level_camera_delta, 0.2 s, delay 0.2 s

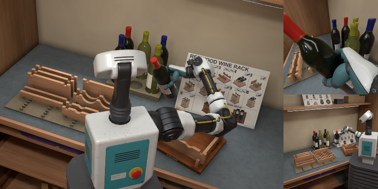R 201 1057 1488, -66 69 -28, -50 -13 86, 60, tips 15 8 124, 20 82 125, 3 83 125, -13 86 122, -29 87 109. Base. Camera 1262, 6 61 79, 100 -10 0

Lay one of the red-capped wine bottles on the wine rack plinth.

R515480504519489472485t503541492i500477496m501485497r501495500l501495501 B500500500
